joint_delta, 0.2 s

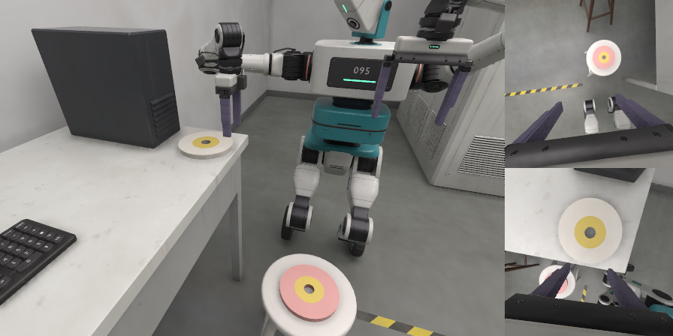R joints 94 75 -72 114 -79 109 -52, 373 -365 877, 1 1 -100, -100 -5 -1, 90. L joints 127 26 -97 91 123 -99 66, 418 98 984, 0 0 -100, 0 -100 0, 128. Torso joints 193. Camera 1083 -83 1191, -82 -25 -52, -30 96 1

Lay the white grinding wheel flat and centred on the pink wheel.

R489567509492490508422500
